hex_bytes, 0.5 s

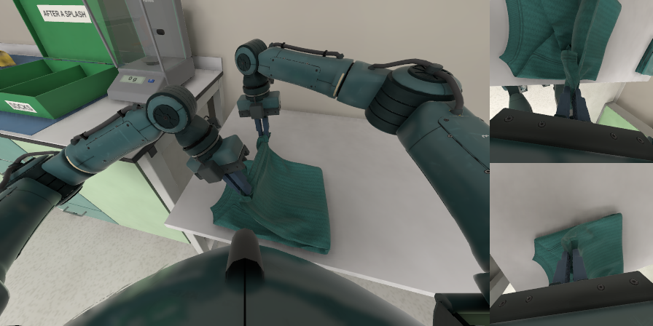R 59 305 425, 21 98 -4, 95 -21 -24, 7. L -4 302 215, 51 85 -11, 83 -53 -20, 7. Base. Head 0 46. Camera 465, 0 72 70, 100 0 0

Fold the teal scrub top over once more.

7EC6869F16C87FC801F0C7EF5F29657B97F87FBF65800800800800800
